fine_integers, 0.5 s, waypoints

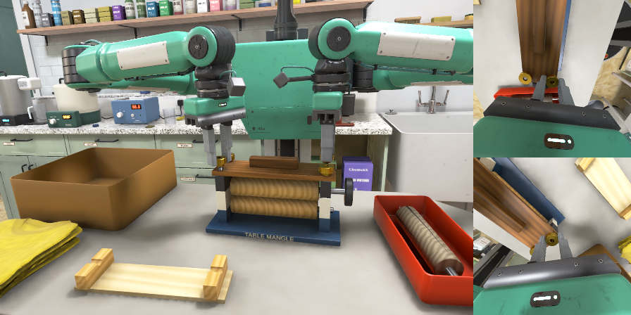R 542 -118 153, -1 0 -100, 75 -66 -1, 25. L 510 93 153, 0 0 -100, -98 20 0, 25. Base. Camera 1138 32 334, -94 -18 -29, -17 98 -5
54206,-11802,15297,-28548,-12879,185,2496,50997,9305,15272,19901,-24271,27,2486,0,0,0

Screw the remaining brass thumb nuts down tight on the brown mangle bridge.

54118,-11825,14867,-29709,-9820,180,1350,50987,9336,14840,19882,-24257,-30,1378,-7,-10,-1
